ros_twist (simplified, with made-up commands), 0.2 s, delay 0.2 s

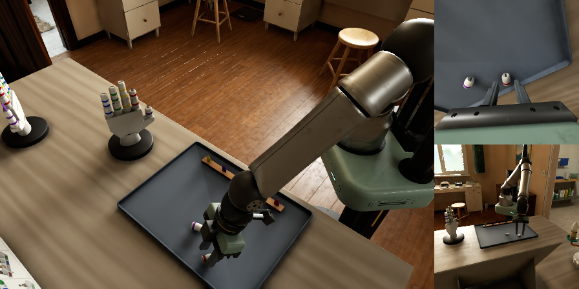R 519 337 37, 36 9 -93, -24 97 0, 34. Base. Camera 531 683 743, -6 -70 -71, -100 8 1

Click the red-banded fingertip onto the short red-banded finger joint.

twist: {linear: {x: 0.000, y: -0.001, z: -0.003}, angular: {x: 0.00, y: 0.00, z: 0.00}}
gripper: {position: 0.034}
cmd_vel: {linear: {x: 0.000, y: 0.000}, angular: {z: 0.00}}
